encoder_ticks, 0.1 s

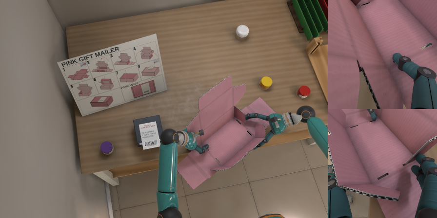R joints 35 40 -12 79 99 -76 16, 514 -181 844, 13 85 -50, 99 -15 1, 123, tips 0 -72 146, 12 70 147, -12 65 147. L joints 59 21 -21 62 76 -87 17, 550 29 845, -10 -68 -72, -99 15 -1, 38, tips 0 28 146, 12 -28 147, -12 -27 146. Torso joints 471. Base. Camera 308 310 2146, 32 -12 -94, -35 -94 0
2451,2501,1917,2942,3174,1188,2228,123,0,-72,146,12,70,147,-12,65,147,2721,2289,1813,2749,2918,1059,2247,38,0,28,146,12,-28,147,-12,-27,146,471,0,0,2048

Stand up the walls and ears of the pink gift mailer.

2451,2500,1916,2942,3174,1188,2229,122,0,-72,146,12,70,147,-12,65,146,2729,2282,1804,2758,2906,1058,2271,38,0,29,145,12,-27,147,-12,-27,146,471,0,0,2048
